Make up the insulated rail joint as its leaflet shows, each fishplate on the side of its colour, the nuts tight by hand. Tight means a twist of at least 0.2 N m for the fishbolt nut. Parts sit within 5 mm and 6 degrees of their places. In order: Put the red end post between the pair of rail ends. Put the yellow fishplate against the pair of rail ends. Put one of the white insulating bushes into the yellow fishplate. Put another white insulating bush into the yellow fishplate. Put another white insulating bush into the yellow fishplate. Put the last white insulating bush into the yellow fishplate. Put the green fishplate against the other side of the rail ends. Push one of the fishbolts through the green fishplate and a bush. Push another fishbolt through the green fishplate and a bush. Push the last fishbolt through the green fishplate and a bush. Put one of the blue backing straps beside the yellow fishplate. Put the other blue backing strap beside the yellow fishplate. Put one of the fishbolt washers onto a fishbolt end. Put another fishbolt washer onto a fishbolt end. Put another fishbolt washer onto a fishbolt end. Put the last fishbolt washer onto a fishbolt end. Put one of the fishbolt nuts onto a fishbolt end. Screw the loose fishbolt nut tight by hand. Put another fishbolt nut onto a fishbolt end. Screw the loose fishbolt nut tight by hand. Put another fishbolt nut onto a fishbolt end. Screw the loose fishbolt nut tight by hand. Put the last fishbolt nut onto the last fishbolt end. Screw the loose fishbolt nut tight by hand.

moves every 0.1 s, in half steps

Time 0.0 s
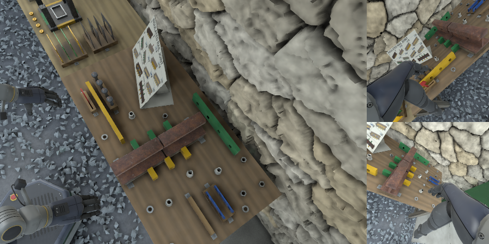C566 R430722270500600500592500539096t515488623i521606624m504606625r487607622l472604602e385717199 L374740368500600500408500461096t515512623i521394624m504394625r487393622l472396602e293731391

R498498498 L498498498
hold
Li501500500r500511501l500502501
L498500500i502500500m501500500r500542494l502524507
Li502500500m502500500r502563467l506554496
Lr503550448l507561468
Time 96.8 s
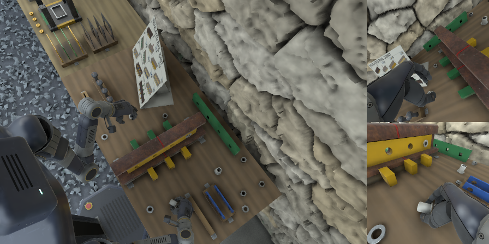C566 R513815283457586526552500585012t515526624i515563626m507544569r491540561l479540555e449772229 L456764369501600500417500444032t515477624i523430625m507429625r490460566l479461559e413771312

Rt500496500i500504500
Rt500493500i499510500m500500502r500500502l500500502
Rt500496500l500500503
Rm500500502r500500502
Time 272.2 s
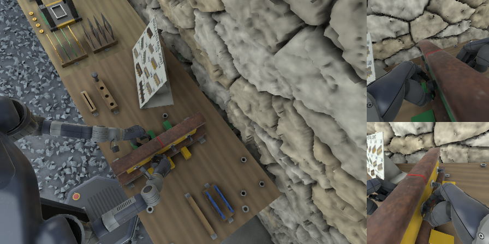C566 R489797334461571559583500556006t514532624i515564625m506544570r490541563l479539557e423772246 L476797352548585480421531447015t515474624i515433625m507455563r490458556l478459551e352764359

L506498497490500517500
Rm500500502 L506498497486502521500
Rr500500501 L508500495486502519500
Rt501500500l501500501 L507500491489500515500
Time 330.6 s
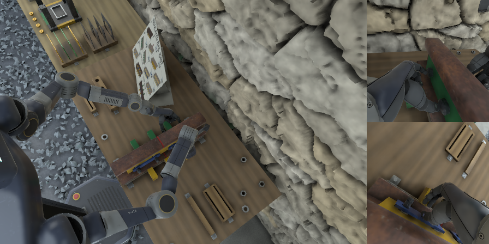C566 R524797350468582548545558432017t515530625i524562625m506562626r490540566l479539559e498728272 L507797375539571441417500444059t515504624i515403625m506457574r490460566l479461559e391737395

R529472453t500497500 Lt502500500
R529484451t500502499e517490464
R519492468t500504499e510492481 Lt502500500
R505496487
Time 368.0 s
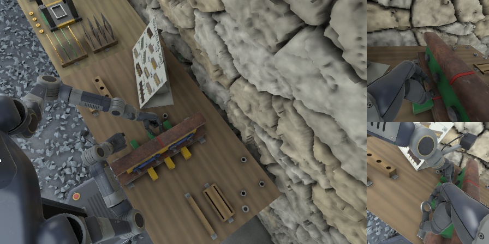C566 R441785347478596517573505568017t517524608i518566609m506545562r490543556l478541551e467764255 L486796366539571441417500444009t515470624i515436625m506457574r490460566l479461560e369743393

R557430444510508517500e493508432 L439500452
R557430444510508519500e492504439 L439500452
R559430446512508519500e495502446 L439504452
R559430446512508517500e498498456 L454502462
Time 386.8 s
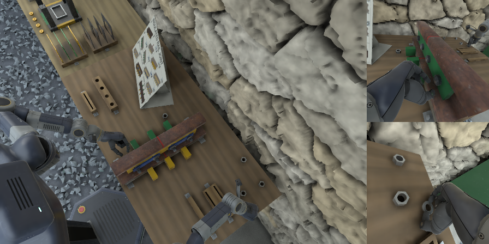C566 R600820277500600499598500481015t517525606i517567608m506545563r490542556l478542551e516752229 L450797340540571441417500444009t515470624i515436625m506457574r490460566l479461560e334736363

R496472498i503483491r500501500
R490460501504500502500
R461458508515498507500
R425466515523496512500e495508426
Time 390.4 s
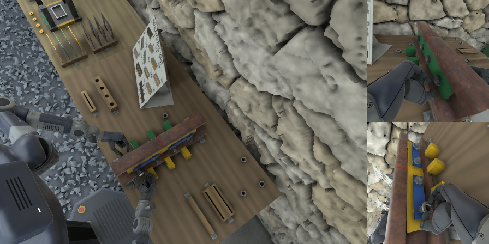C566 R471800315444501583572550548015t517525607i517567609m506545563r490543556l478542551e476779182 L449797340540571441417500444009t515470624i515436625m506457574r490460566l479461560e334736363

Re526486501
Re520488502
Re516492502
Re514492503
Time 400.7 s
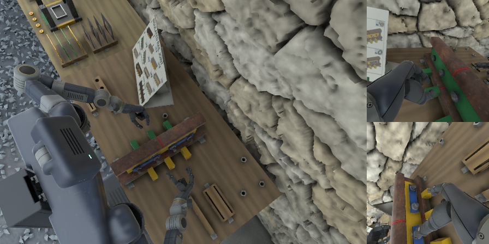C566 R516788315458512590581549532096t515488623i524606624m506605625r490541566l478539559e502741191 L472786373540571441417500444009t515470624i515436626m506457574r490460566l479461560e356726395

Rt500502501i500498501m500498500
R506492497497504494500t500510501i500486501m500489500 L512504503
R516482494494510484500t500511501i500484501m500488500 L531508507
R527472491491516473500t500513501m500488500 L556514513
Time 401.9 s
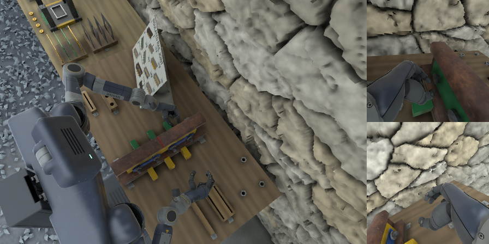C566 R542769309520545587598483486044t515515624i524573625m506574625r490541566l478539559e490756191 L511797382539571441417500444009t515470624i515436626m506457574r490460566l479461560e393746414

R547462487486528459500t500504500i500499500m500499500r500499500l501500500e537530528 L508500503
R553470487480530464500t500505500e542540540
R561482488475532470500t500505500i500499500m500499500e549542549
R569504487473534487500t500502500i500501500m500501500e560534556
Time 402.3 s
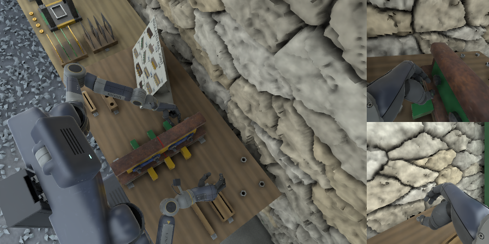C566 R556764305550550571585457470035t515521624i524571625m506572625r490540566l479539559e499763199 L512797382540571442417500444009t515470624i515436626m506457574r490460566l479461560e394746414

R573526487472536505500e567528564 L500500500
R569544487472534521500
R561554488475530531500r500501500
R555558490477526536500e554504559
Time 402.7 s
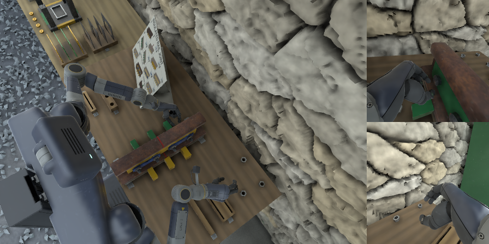C566 R571775302553571546584465458036t515521624i524573625m506573625r490540566l479539559e513768212 L512797382539571441417500444009t515470624i515436626m506457574r490460566l479461560e394746414

R553560491480526538500e554496559
R555560490480526538500e552492561
R555560490478526538500e550488561
R555560490478526538500e549484564
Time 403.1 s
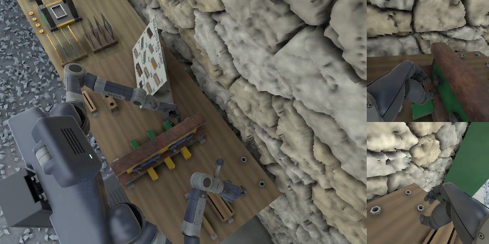C566 R583790299535591524582482446036t515521624i524573625m506573625r490540566l479539559e524766225 L512797382540571442417500444009t515470624i515436626m506457574r490460566l479461560e394746414

R555560490480526538500e545482566
R557560490480526538500e541478570
R559562488480526538500e538476577
R549552489483522532500e531476571
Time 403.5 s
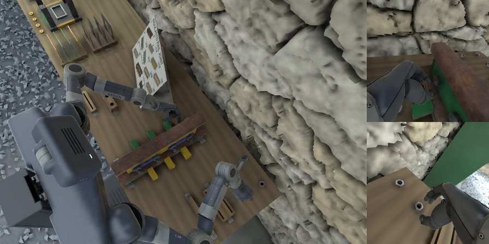C566 R595804297509599505574497432036t515521624i524573625m506573625r490540566l479539559e533762241 L512797382540571442417500444009t515470624i515436626m506457574r490460566l479461560e394746414

R535538492486516523500
R521522494491510513500
hold
hold
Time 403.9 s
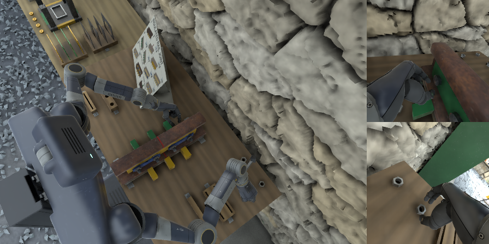C566 R598808296500600500570500428036t515521624i524573625m506573625r490540566l479539559e536759249 L512797382540571441417500444009t515470624i515436626m506457574r490460566l479461560e394746414

hold
hold
R500514498500486500500
R502528498500474500500
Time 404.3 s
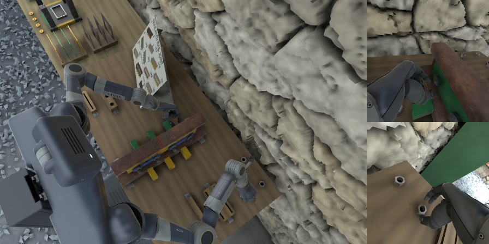C566 R598810296500600499575499433036t515521624i524573625m506573625r490540566l479539559e536760248 L512797382540571441417500444009t515470624i515436626m506457574r490460566l479461560e394746414

R502532496502478500500
R500528496502486500500
R498516498
hold
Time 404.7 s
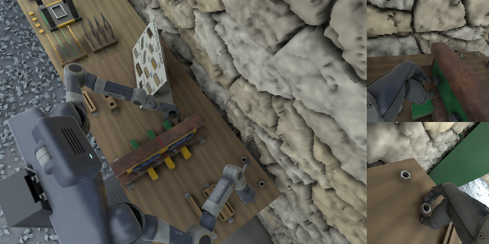C566 R599815295500600500580500440036t515521624i524573625m506573625r490540566l479539559e534762245 L512797382540571441417500444009t515470624i515436626m506457574r490460566l479461560e394746414

hold
hold
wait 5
Rt500505500i500495500m500495500
hold
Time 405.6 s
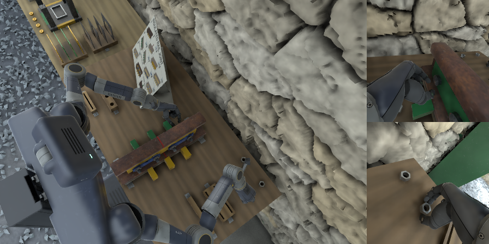C566 R599815295500600500580500440031t515524624i524570625m506571625r490540566l479539559e534762245 L512797382540571441417500444009t515470624i515436626m506457574r490460566l479461560e394746414

Ri500495500m500495500
Rt499504500i500495500m500495500
Ri500495500m500495500
Rt500499500i500495500m500495500
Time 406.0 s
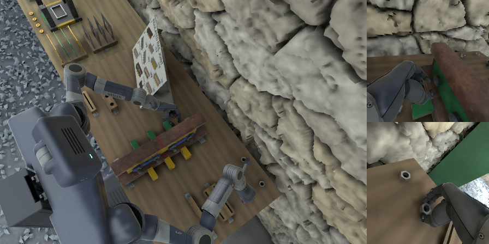C566 R599815295500600500580500440024t515526625i524565626m506566626r490540566l479539559e534762245 L512797382540571441417500444009t515470624i515436626m506457574r490460566l479461560e394746414

R498498498t501505499i500498499m500498499
Rt502514496i499496498m500496497r500500497l500501498
Rt502523493i499493497m500493496l500500497
Rt502522493i499491497m500491496r500500497
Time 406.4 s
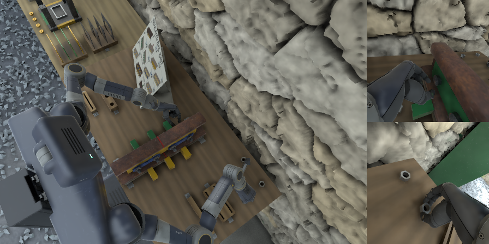C566 R599815295500600500580500440021t515528624i524565625m506565625r490540564l479539557e534762245 L512797382540571441417500444009t515470624i515436626m506457574r490460566l479461560e394746414

Ri499490497r500500497l501500498
Rt502519494r500500497l501501498
Rr500500497l501501498
Ri498490497r500500497l500500498
hold
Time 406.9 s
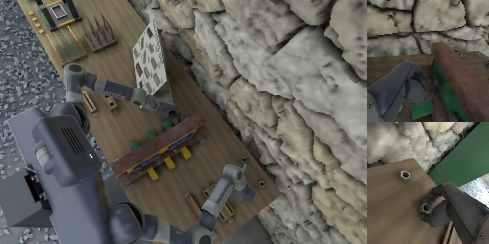C566 R598815295500600500580500440021t515528624i524565625m506565625r490540560l479540554e534762245 L512797382540571441417500444009t515470624i515436626m506457574r490460566l479461560e394746414

R500490498r500501497l500500498
R500478498
R489466507504500504500t501516496i499491498m500492498
R472460521515500511500t501513496i499493498m500494498r499501499l500501499e506488495
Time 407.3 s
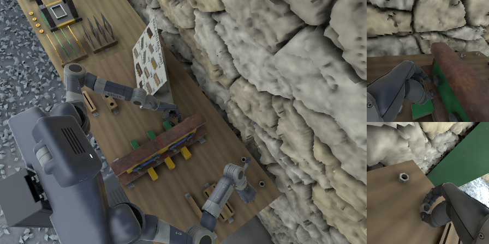C566 R598811296499600502580502440021t515528624i524565625m506565625r491541557l479540552e534761244 L512797382539571441417500444009t515470624i515436626m506457574r490460566l479461560e394746414

R457464534526500520500r499501499e501496494
R444476548535502525500t501515496i499492498m499493497e494510499
R435488555539502528500t501516496r500501499l500501499e488522501
R433492557541502530500t502517495m500492497e484528502
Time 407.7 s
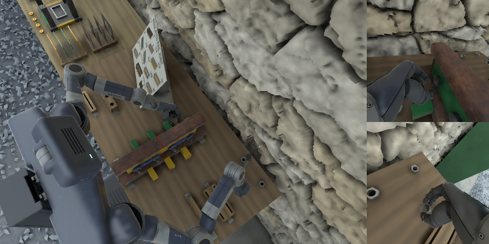C566 R586806307483595526577529443021t515528624i524565625m506565625r490542556l478541551e533763243 L512797382540571441417500444009t515470624i515436626m506457574r490460566l479461560e394746414

R431492555541500530500t502519494i498490497m500491497r500501499e480532502
R431492557541500530500t502520494e476534504
R433492557541502530500t502518495i498491497m500492497e475536507
R433492557541502530500t502520494i499490497m500490496e471538509
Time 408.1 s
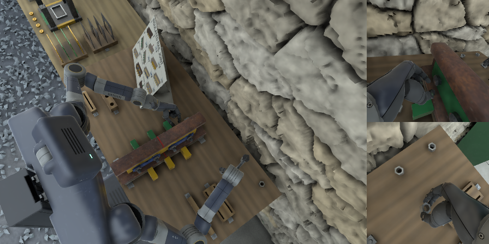C566 R570803321463576553566562457021t515529624i523565625m506565625r490543556l478542551e528771244 L512797382540571441417500444009t515470624i515436626m506457574r490460566l479461560e394746414

R431494557541500530500e467540509
R431496557541500530500t501513496i499493498m500493497e463540510
R431494557541500530500t501514496i499492498
R431494559541502530500t501513496i499493498
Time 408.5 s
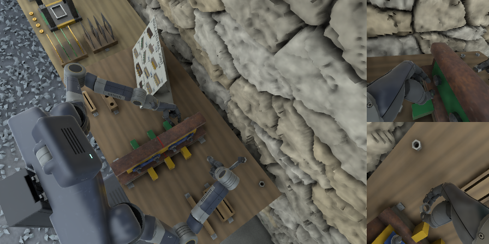C566 R555801335449546573549585480022t515528624i524565625m507565625r490543556l478542551e519780246 L512797382540571441417500444009t515470624i515436626m506457574r490460566l479461560e394746414

R431496559541502530500m499494498
R430496559541502530500
R437496552537502526500
R452496541528500519500
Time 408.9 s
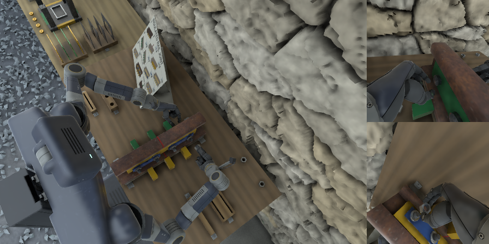C566 R540799349444510583528596507021t515528624i524565625m506565625r490543556l478542551e507789250 L512797382540571441417500444009t515470624i515436626m506457574r490460566l479461560e394746414

R470498525517500512500e482510504
Rt502513497
R498500498
R500500496502500500500
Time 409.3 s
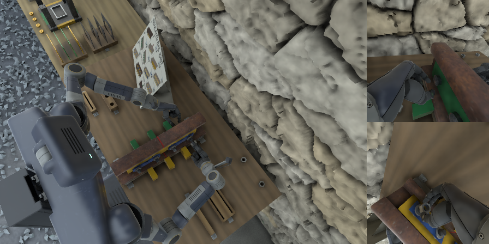C566 R536798352444501583523596515021t515528624i524565625m506565625r490543556l478542551e505791250 L512797382540571441417500444009t515470624i515436626m506457574r490460566l479461560e394746414

hold
hold
R498500504500502500500 L503500492
R495500509 L507500485
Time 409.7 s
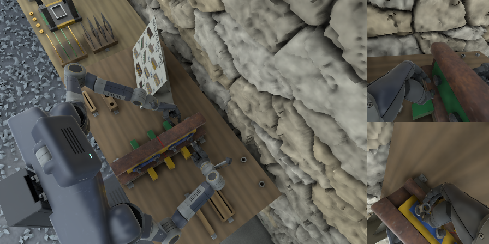C566 R536799353445500583523596516021t515528624i524565625m506565625r490543556l478542551e504791251 L512797381540571441417500444009t515470624i515436626m506457574r490460566l479461560e395747413

R493500509500502500500 L508500483
R493500509 L509500485
R491498511
R489498511 L501500494
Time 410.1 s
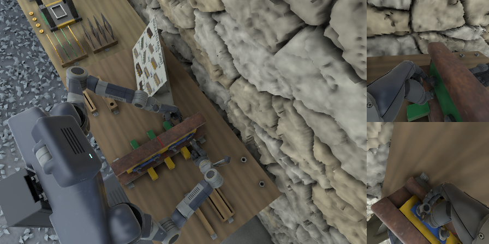C566 R535799355445500584523596515021t515528624i524565625m506565625r490543556l478542551e504791251 L514797379540571442417500444009t515470624i515436626m506457574r490460566l479461560e396750413

R493498509495500507500
R496498502488500517500
R498500500484500524500t503515496i498492498m500493498
R498500502483500528500t504517495i498491497 Li500499500
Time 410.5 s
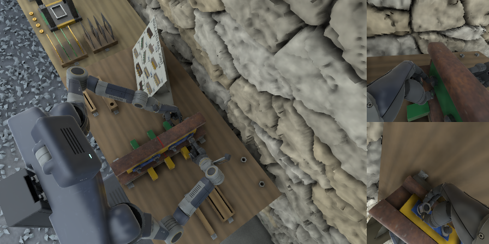C566 R534799356445500584513599508020t514529624i524565625m506564625r490543556l478542551e508789253 L514797379540571442417500444009t515470624i515436625m506457574r490460566l479461560e396751412

R498500502481500530500t504519494i498490497m500493497
R498500500479500528500t505520494m500492497
R498498500479500528500
R498498500481500528500
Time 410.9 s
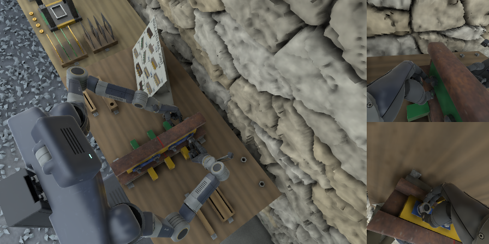C566 R534799356446501584491599493020t514529624i524564625m505564625r490543556l478542551e514785256 L514797379540571442417500444009t515470624i515436625m506457574r490460566l479461560e396751412

R498500500484500524500 Li500498500
R498500500488500517500
hold
hold
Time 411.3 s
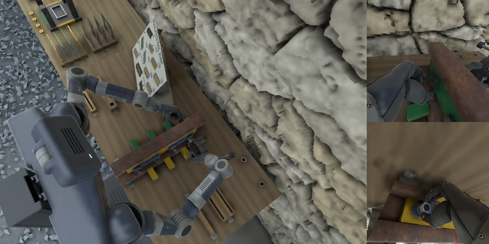C566 R534799356446501584478596485020t514529624i524564625m505564625r490543556l478542551e517783259 L514797379540571442417500444009t515470624i515436625m506457574r490460566l479461560e396751412

Rt504515496i499492498m500494498
Rt501505499i500497499m500498499
Rt500499500i500501500m500501500 Li500498501
Rt500498500i500502500m500502500
Rt500497500i499503500m500503500
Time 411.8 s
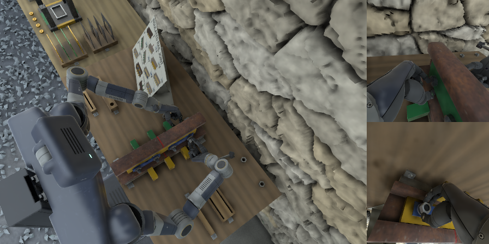C566 R534799356446501584478596485023t514527624i524566625m505565625r490543556l478542551e517783259 L514797379540571442417500444009t515470624i515436625m506457574r490460566l479461560e396751412

Rt500496500i500504500m500504500
Rt501495500i500505500m500506500r500498504l500499504 Li499498501
Rm501505500r500499504l500499503
Rr500498507l501498505
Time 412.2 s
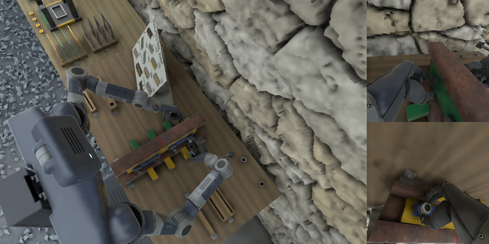C566 R534799357446501584478596485033t514523624i524571625m505571625r490542558l478541553e517783259 L514797379540571442417500444010t515470624i515435626m506457574r490460566l479461560e396751412

Ri500501500l500500503
R500498498r500500504l500500503 Li500499500
R500496498499498488500r500500502l500500503e510494495
R500494500500496476500r500500502l500500502
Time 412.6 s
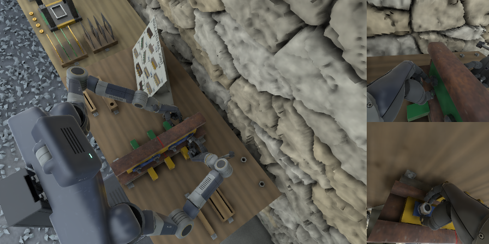C566 R534799357445503584482597484036t515521624i524572625m506573625r490541564l478540557e517783258 L514797379540571442417500444010t515470624i515435626m506457574r490460566l479461560e396751412

R500492498499496470500
R498492498499496470500r500500501l501499501 Li500499500
R498492500499498470500r500500501
R496492498499498472500
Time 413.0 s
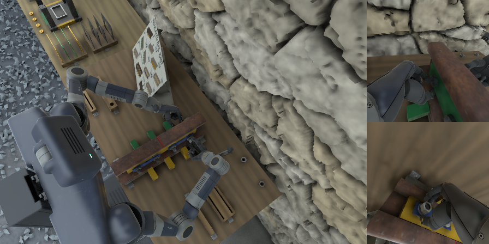C566 R534798357445517582504598483036t515521624i524572625m506573625r490540566l479539559e518782257 L514797379540571442417500444010t515470624i515435626m506457574r490460566l479461560e396751412

R485486487500498484500
R472478481
R472472481500500500500
R482468486 Li500500499
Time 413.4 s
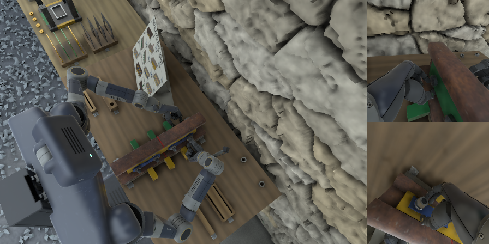C566 R529794354446521582512598482039t515521624i525578626m506573625r490540566l479539559e516784254 L514797379540571442417500444010t515470624i515435626m506457574r490460566l479461560e396751412

R496464496i499493499
R511464507i499491499
R526472516i500491499e533470513
R534484521i501495500 Li500501501
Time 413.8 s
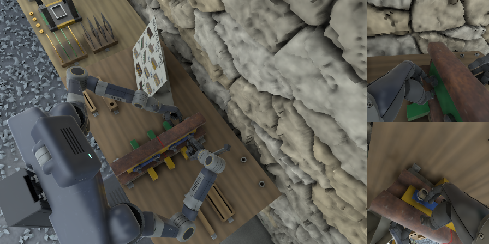C566 R531787355446521581512598482035t515521624i523570625m506573625r490540566l479539559e520780256 L514797379540571442417500444010t515470624i515435625m506457574r490460566l479461560e396751412

R536498523i501499500
R532508521i500502500
R526522518i500504500m501503501
R515532513m501505502
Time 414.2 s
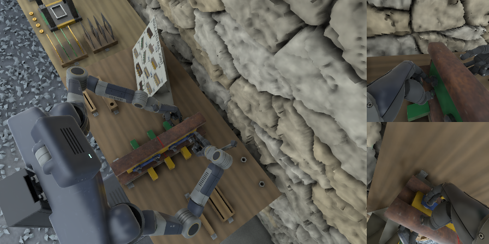C566 R538788360446521581512598482032t515521624i524571625m506567623r490540566l479539559e524776260 L514797379540571442417500444009t515470624i515436626m506457574r490460566l479461560e396751412

R500536502m501507503
R485536493m500508503
R470528483
R461516476
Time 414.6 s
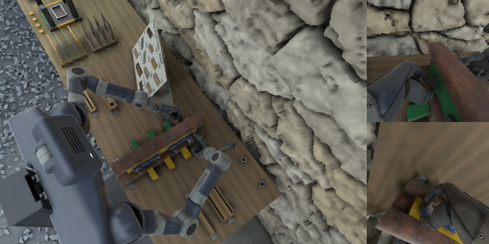C566 R538795360446521582512598483036t515521624i524572625m507574626r490540566l479539559e521780258 L514797380540571442417500444009t515470624i515436626m506457574r490460566l479461560e396751412

R459502472
R463488474
R472478481m500497499
R483470488i499495500m500497499e507494493 Li500501499
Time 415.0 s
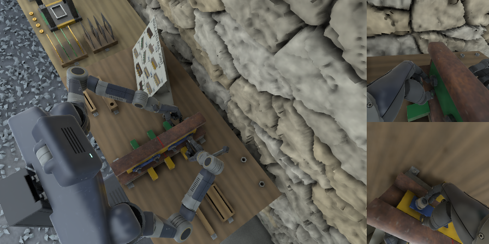C566 R529794355446521582512598482040t515521624i525579626m506575626r490540566l479539559e516784255 L514797379540571442417500444010t515470624i515435626m506457574r490460566l479461560e396751412

R496464496i499491499m500497499
R511464505i499489499 Li500501499
R525472514i500490499 Li500501500
R536484521i500495499
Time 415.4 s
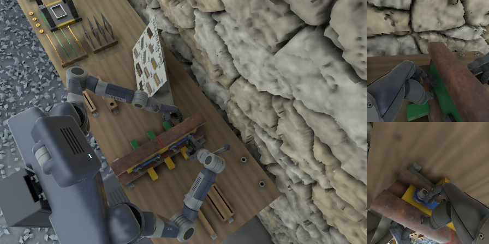C566 R530787356446521581512598482034t515521624i523569625m506573625r490540566l479539559e520780256 L514797379540571442417500444010t515470624i515435625m506457574r490460566l479461560e396751412

R536498523i500501500
R532508521i500504500
R524522518i501504501
R515532513m500505502
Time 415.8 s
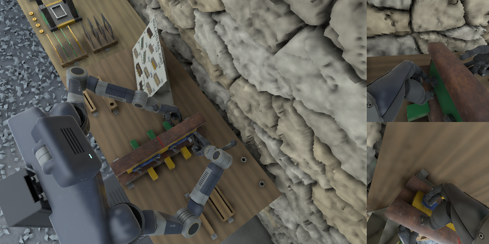C566 R538788360446521581512598483033t515521624i523571625m506567623r490540566l479539559e524777260 L514797379540571442417500444009t515470624i515437625m506457574r490460566l479461560e396751412

R498536502m500507502 Li500499500
R483534494m500508503
R470526483m500507502
R461518476
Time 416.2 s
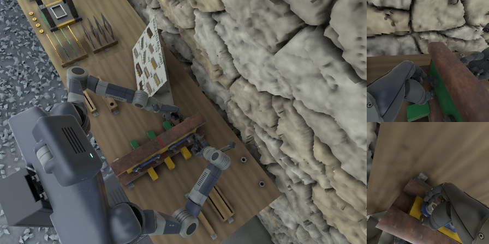C566 R536795360446521581512598483037t515521624i524572625m507576626r490540566l479539559e520780259 L514797380540571442417500444009t515470624i515436625m506457574r490460566l479461560e396751412

R459502472e480518476 Li500500501
R463488474m499498500
R472478479m500497499
R481470486i498495499m500497499
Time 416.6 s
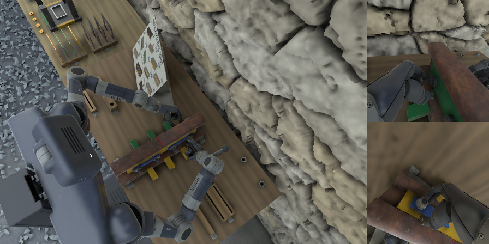C566 R529794355446521582512598482040t515521624i525579626m506575626r490540566l479539559e516784255 L514797380540571442417500444009t515470624i515436626m506457574r490460566l479461560e396751412

R496464496i498492499m500497499
R513464505i499490499
R526472516i500491499 Li500500499
R534484521i501495499
